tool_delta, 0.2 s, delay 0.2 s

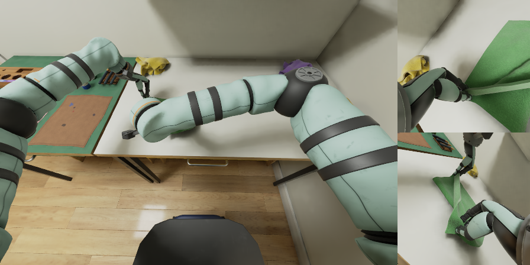R -109 394 264, 0 100 0, -4 0 100, 1, tips 13 32 104, 18 45 105, 1 46 104. L -232 410 442, 0 94 -34, -48 -30 -82, 0, tips 12 -34 106, 19 -43 106, 3 -42 106. Base. Head 0 41. Camera 1223, 0 85 53, 100 0 0

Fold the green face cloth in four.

R486511493501502509499t506538476i498472483m504486493 L503500496500500500500t504474489i497516493m501507496 B500500500 E500500
